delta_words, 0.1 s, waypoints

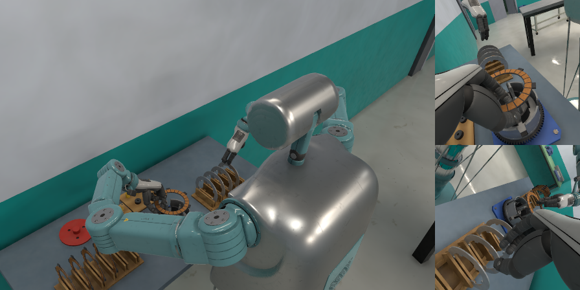R 138 963 1143, -14 97 19, -54 8 -84, 18, tips 15 30 124, 21 63 126, 4 63 125. L -116 991 886, 31 92 -25, -67 2 -74, 7, tips 15 -32 124, 15 -64 125, 7 -45 63. Base. Camera 1142, 5 62 79, 100 -9 0

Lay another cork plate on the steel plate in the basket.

R right 9 down 10 away 14 tipnear 5 cw 5 tipright 1 open 1t500499500i500501500m500501500 L right 1 down 28 away 1 tipaway 1 tipright 1 close 7t501485495i502515495m500501501 B500500500
